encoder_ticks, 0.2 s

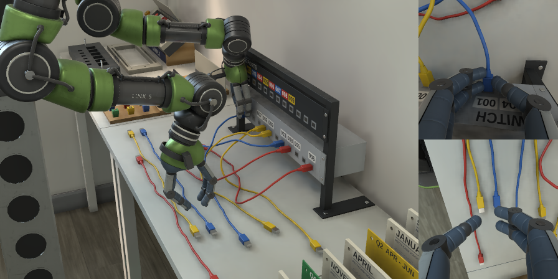R joints -4 -30 107 1 -106 5, 219 -213 886, 18 -2 -98, 98 0 18, 18, tips 0 -18 145, 12 17 147, -12 17 147. L joints -16 4 81 -33 -85 -75, 493 148 901, 10 -14 -98, 12 98 -13, 7, tips 0 12 144, 12 -11 146, -12 -12 147. Torso joints 834. Base. Camera -115 -1194 1527, 32 84 -43, 93 -37 -3
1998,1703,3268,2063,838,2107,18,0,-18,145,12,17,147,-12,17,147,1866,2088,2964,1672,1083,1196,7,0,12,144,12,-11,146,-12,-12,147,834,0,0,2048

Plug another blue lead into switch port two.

1997,1702,3268,2063,838,2108,18,0,-18,146,12,17,147,-12,18,147,1866,2089,2961,1672,1083,1195,3,0,14,145,12,-14,146,-12,-14,146,834,0,0,2048
